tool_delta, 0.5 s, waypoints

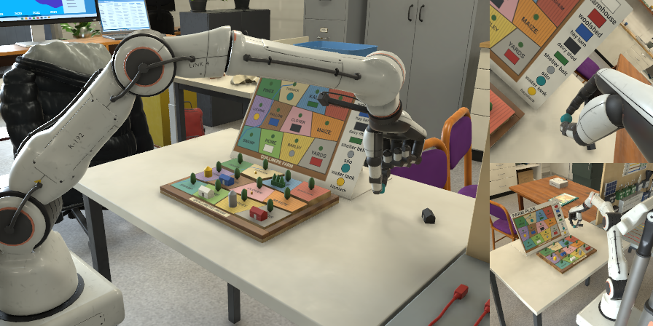R 300 420 979, 1 100 0, 56 -1 83, 7, tips 22 45 176, 22 84 178, 9 62 98, -14 57 87, -30 57 78. Base. Camera 1284, 0 35 93, 100 1 0

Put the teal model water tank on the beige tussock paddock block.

R584458459500500458493t501509498i501492497m500500492r499502494l500502494 B500500500
